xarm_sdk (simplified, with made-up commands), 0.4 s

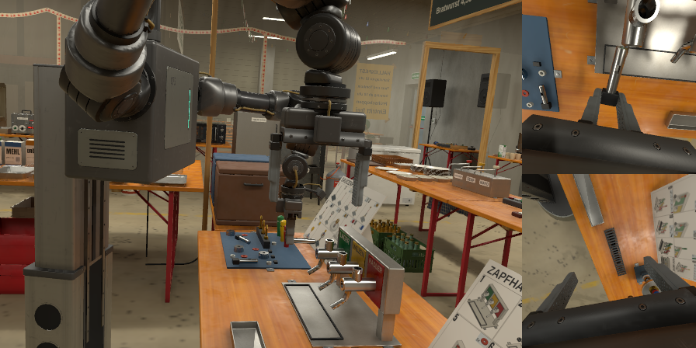R 437 -360 1170, 0 0 -100, 99 17 0, 110. L 400 242 925, 0 0 -100, 11 -99 0, 25. Base. Camera 409 -989 1287, -8 99 -15, 99 9 7
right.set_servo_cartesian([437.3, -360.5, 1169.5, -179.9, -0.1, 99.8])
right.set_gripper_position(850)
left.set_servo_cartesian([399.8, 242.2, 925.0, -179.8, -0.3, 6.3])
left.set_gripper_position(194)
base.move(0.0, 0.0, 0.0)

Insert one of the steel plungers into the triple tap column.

right.set_servo_cartesian([436.7, -360.2, 1169.9, -180.0, -0.2, 99.8])
left.set_servo_cartesian([400.9, 214.1, 902.8, -179.9, 0.0, 13.6])
left.set_gripper_position(134)
